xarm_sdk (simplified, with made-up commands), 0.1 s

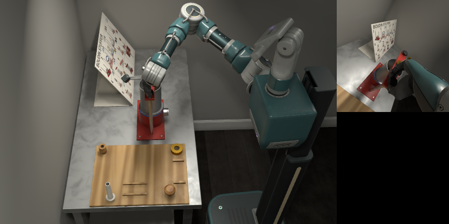R 480 -244 284, 1 0 -100, 4 -100 0, 22, tips 13 29 124, 25 63 124, 7 70 125, -10 43 56, -22 42 51. Base. Camera 518 886 1428, -7 -66 -75, -99 11 0
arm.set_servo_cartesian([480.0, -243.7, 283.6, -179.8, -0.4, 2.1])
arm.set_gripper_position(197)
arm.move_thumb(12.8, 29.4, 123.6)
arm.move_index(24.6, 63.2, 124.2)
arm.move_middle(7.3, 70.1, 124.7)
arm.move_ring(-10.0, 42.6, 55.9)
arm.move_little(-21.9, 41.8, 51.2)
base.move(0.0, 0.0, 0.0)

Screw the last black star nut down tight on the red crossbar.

arm.set_servo_cartesian([476.5, -243.3, 283.7, -179.7, 0.2, -1.7])
arm.set_gripper_position(34)
arm.move_thumb(24.8, 51.6, 115.5)
arm.move_index(22.3, 55.5, 121.9)
arm.move_middle(5.5, 55.6, 119.7)
arm.move_ring(-10.5, 42.1, 56.4)
arm.move_little(-21.5, 41.7, 51.2)
base.move(-0.1, 0.0, 0.0)
